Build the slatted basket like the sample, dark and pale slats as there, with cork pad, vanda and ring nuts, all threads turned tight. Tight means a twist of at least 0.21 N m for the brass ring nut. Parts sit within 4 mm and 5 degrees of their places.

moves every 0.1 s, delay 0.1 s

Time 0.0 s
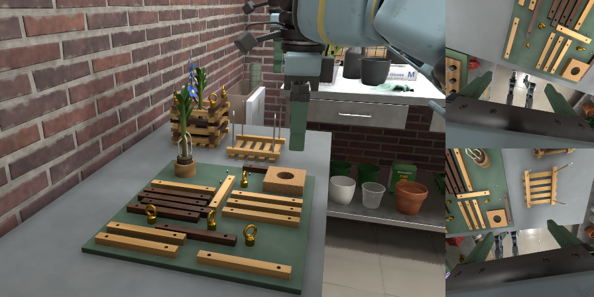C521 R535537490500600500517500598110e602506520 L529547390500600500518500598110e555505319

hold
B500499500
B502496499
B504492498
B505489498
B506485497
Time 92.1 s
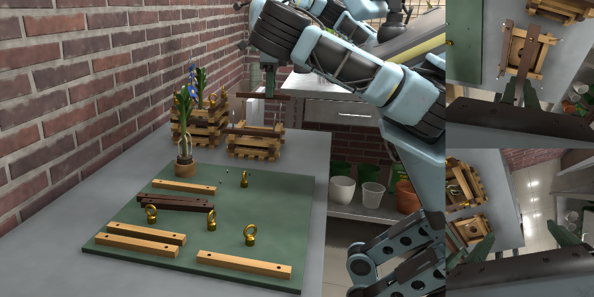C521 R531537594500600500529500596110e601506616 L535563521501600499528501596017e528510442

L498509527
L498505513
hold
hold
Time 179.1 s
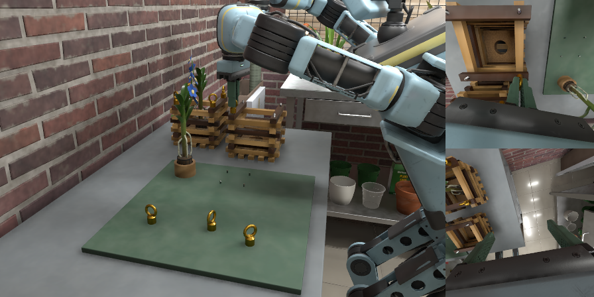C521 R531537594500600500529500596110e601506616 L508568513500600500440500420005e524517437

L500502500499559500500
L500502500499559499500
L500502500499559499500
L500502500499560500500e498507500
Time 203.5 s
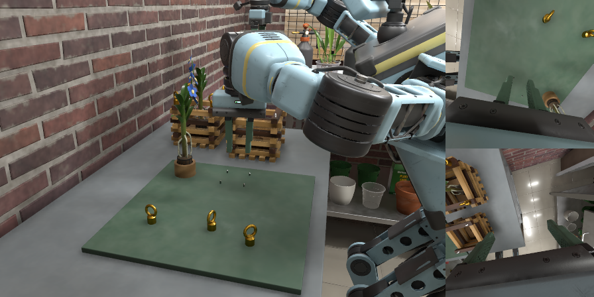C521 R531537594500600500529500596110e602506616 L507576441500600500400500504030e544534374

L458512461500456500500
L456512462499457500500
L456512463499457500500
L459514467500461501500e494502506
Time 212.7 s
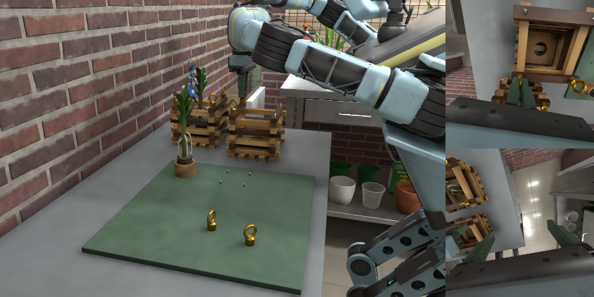C521 R531537594500600500529500596110e601506616 L516568541500600500449500414005e530521466

L500502500500560500500
L500502500500561500500
L500502500500560500500
L501502500500560500500
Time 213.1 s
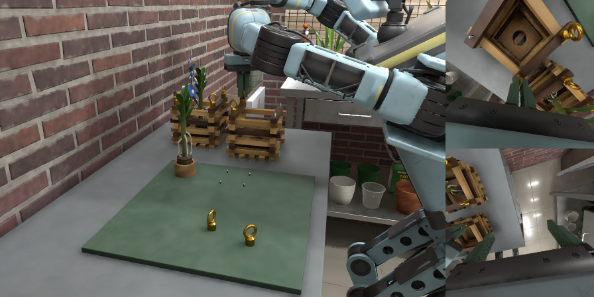C521 R531537594500600500529500596110e601506616 L516568541500600500401500486005e530523466

L501502500500560500500
L501502500500561500500
L501502499500561500500
L501502499500560500500
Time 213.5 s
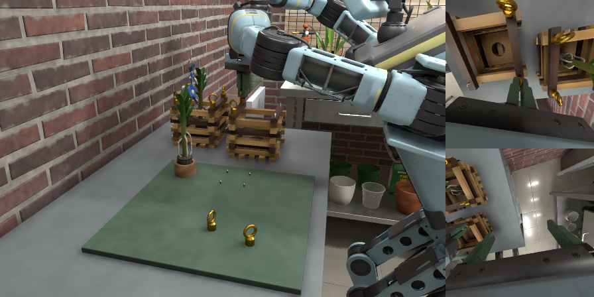C521 R531537594500600500529500596110e601506616 L516568541500600500427499569005e529526466

L501502499499560500500
L501501499499556500534
L501501499499536500500
L500501499500513500500
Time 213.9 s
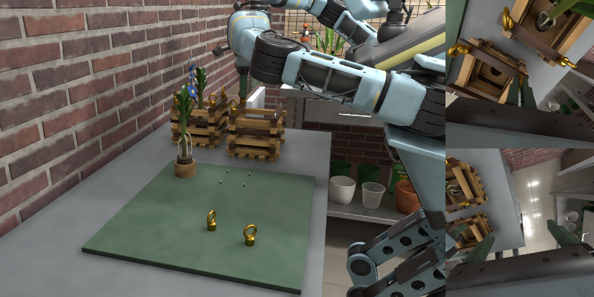C521 R531537594500600500529500596110e601506616 L517568541500600500506500600014e528528466

hold
L500500500500496500500e501494500
L500499500500475500500e503486498
L500499500500452500500
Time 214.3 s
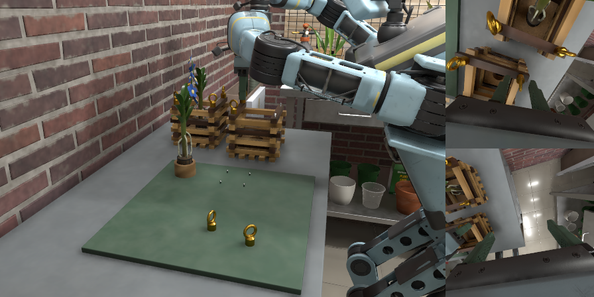C521 R531537594500600500529500596110e602506616 L517568541500600500517500599039e528527466

L500499500500442500500
L500500501500441500500e503491500
L499500500500440500500
L500499500500441500500
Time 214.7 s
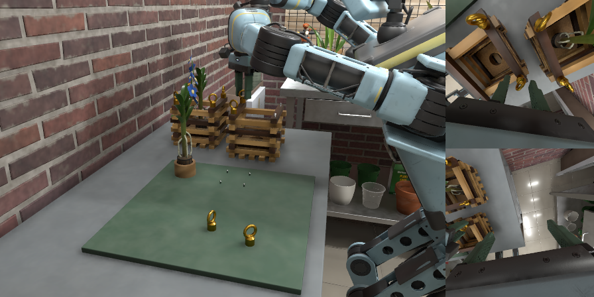C521 R531537594500600500529500596110e601506616 L516568541500600500440500580039e530522466

L500500500500441500500
L500500500500441501500
L500499500501440500500
L500499500501440500500
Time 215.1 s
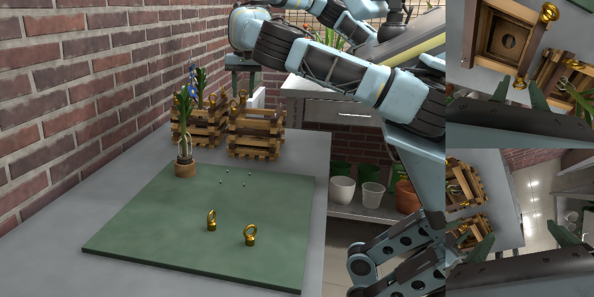C521 R531537594500600500529500596110e601506616 L516568541500600500400500504039e531520466

L499499500500441500500
L500500500500441500487
L500500500500440500500e504490502
L500500500500445500463
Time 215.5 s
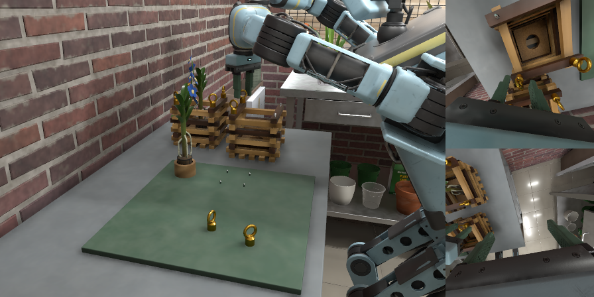C521 R531537594500600500529500596110e601506616 L516568541500600500435500424037e531517465

L500499500500466500500
L500500500500488500500
hold
L500500500500504500500
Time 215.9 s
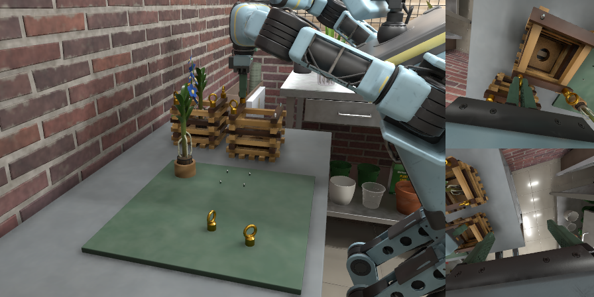C521 R531537594500600500529500596110e601506616 L516568541500600500483500401006e533515465

L500501500500525500500
L500501500500548500500
L500501500500557500500
L500501500500560500500
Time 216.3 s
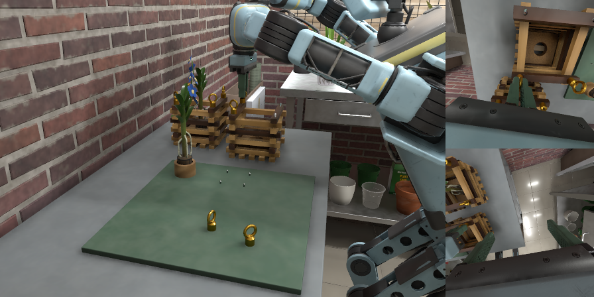C521 R531537594500600500529500596110e601506616 L516568541500600500449500414005e532516465

L500501500500560500500
L500501500500560500500
L500501500500560500500e499503500
L500501500500559500500
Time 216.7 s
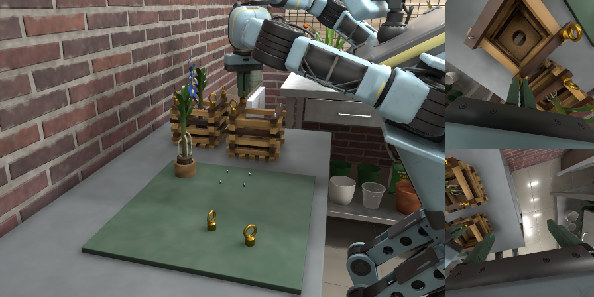C521 R531537594500600500529500596110e601506616 L516568541500600500401500487005e530520465

L500501500499560500500
L500502500499560500500
L501502500500560500500
L501501500500559500500
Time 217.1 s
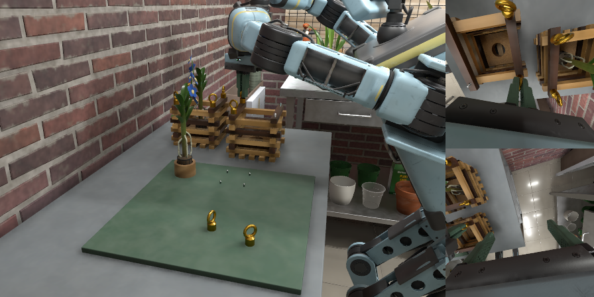C521 R531537594500600500529500596110e601506616 L516568541500600500428500569005e530522466

L501501500499559500500
L501501500499556500500
L501500499500535500500
L501500499500513500500
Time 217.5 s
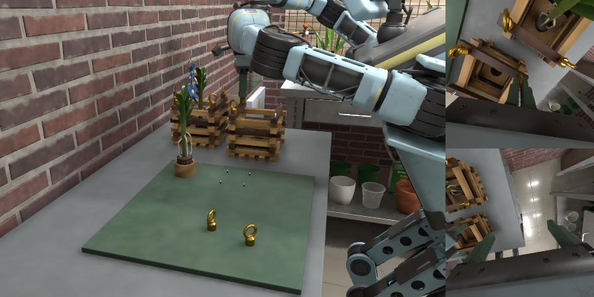C521 R531537594500600500529500596110e601506616 L516568541500600500506500600005e529525466

hold
hold
L500500500500500500534
hold
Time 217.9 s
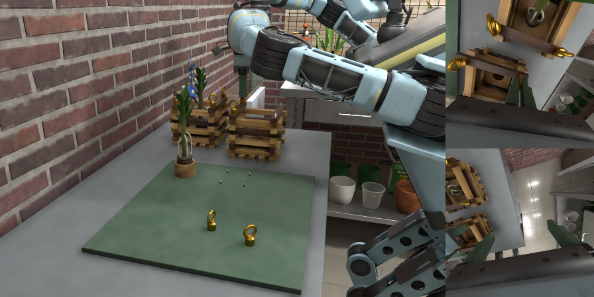C521 R531537594500600500529500596110e601506616 L516568541500600500518500598005e529525466

hold
hold
L500500500500496500500
L500500500500475500500
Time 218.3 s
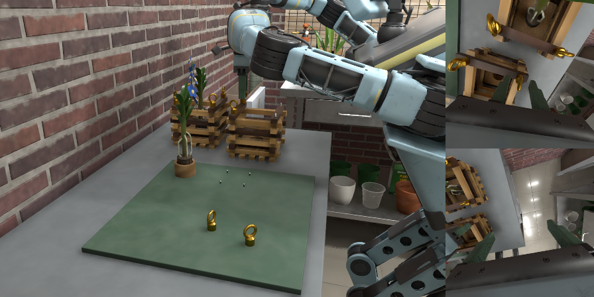C521 R531537594500600500529500596110e601506615 L516568541500600500518500598039e529525466

L500500500500452500500
L500500500500442500500e502492499
L500500500500441500500
L500500500500441500500
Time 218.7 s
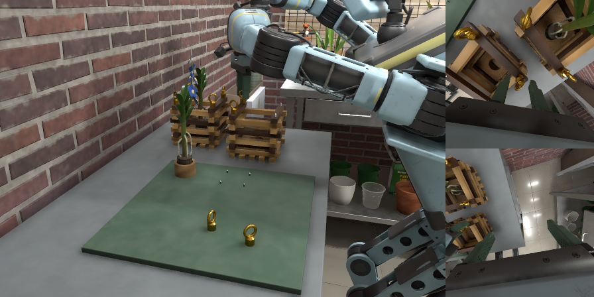C521 R531537594500600500529500596110e601506616 L516568541500600500460500591039e529523466

L500500500500440500500
L500500500500441500500
L500500500500441500500
L500500500500440500500
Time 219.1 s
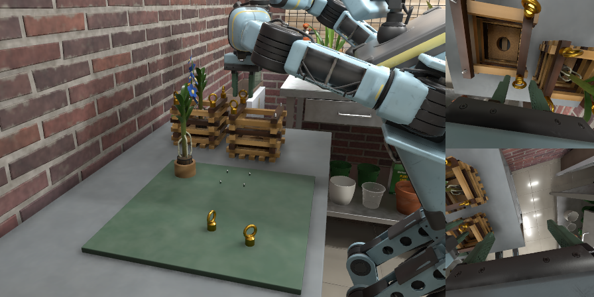C521 R531537594500600500529500596110e601506616 L516568541500600500403500526039e530521466

L500500500500440500500e503491501
L500500500500441500500
L500499500500440501487
L500500500500441500500
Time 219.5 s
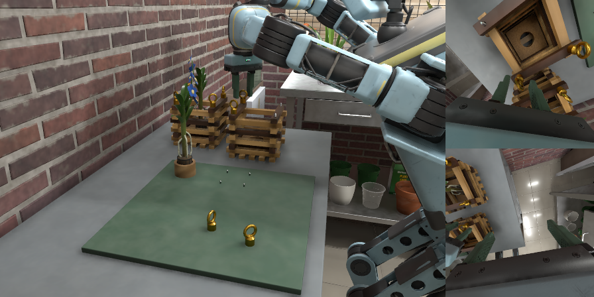C521 R531537594500600500529500596110e601506616 L516568541500600500420500440039e531518465

L500500500500444500469
L500500500500465500500
L500500500500488500500
L500500500500498500500
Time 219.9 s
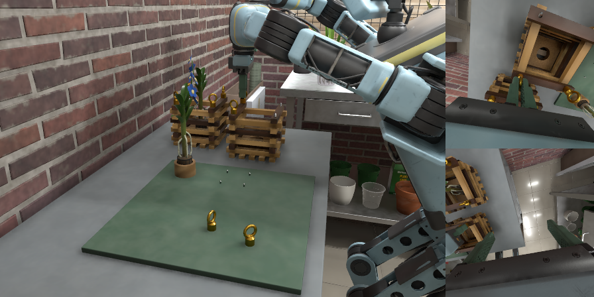C521 R531537594500600500529500596110e601506616 L516568541500600500481500402006e532515466

L500500500500504500500
L500501500500525500500
L500501500500547500500
L500501500500558500500e498505500
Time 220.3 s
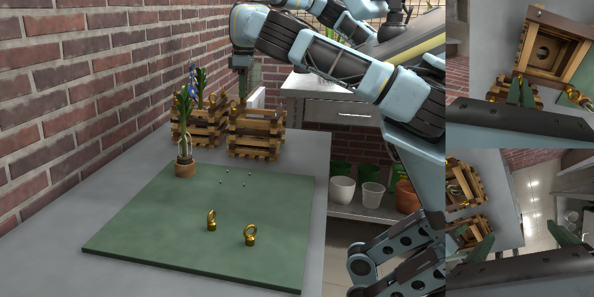C521 R531537594500600500529500596110e601506616 L516568541500600500468500405005e532516465

L500501500500560500500
L500501500500559500500
L500502499500559500500
L500502499500560500500
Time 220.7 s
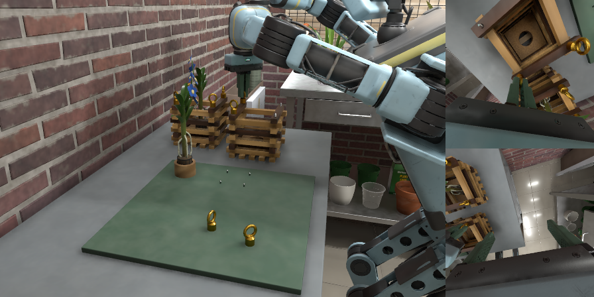C521 R531537594500600500529500596110e601506616 L516568541500600500411500455005e531519465

L499502499500559500500
L499502499500560500500
L499502499500560500500
L499502499500559500500
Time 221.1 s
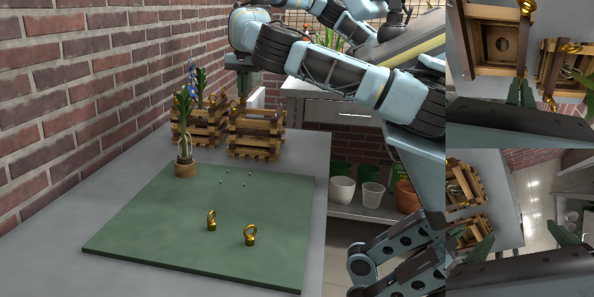C521 R531537594500600500529500596110e601506616 L516568541500600500409500541005e530522465

L499502500500559500500e499503501
L499501500499559500500
L499501500500555500534
L499501500500535500500
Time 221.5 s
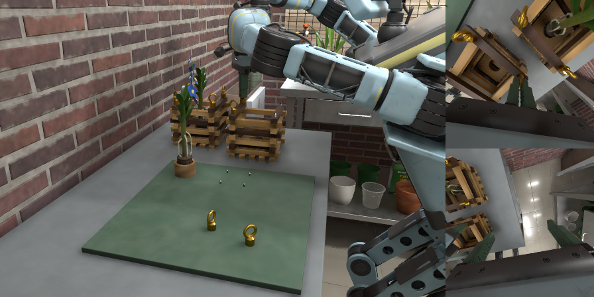C521 R531537594500600500529500596110e601506616 L516568541500600500486500599005e529524466

L500500500500513500500
hold
L500499500500496500500
L500500500500475500500
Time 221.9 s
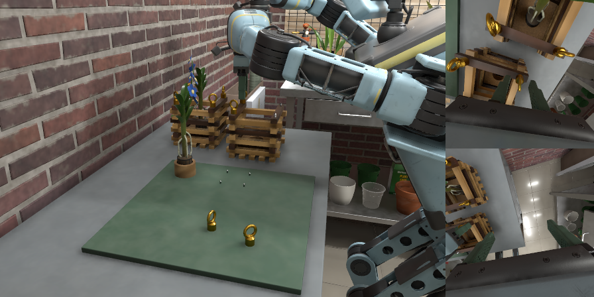C521 R531537594500600500529500596110e601506616 L516568541500600500518500598039e529525466

L500500500500452500500
L500500500500442500500
L500500500500441500500
L500500500500440500500e502493499
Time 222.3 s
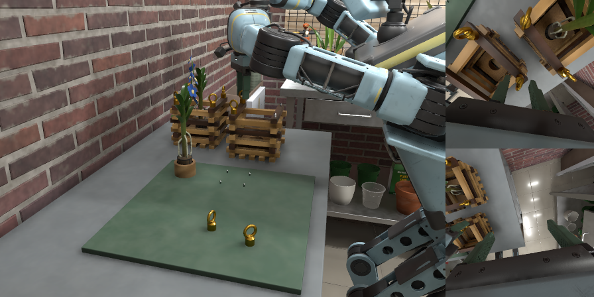C521 R531537594500600500529500596110e601506616 L516568541500600500460500592039e529524466

L500500500500440500500
L500500500500440500500
L500500500500441500500
L500500500500440500500
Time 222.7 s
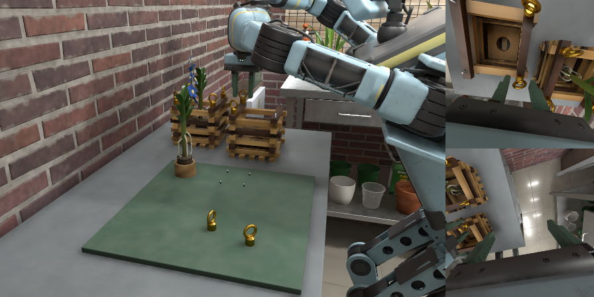C521 R531537594500600500529500596110e601506616 L516568541500600500403500526039e530521465

L500500500500441500500e503492499
L500500500500441500500
L500499500500441500487
L500500500500441500500
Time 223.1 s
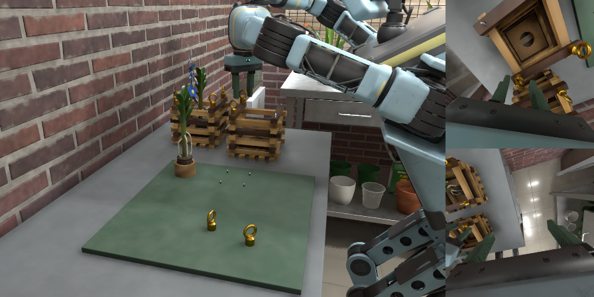C521 R531537594500600500529500596110e601506616 L516568541500600500414500449039e531518465

L500500500500444500470
L500500500500466500500
L500500500500488500500
hold
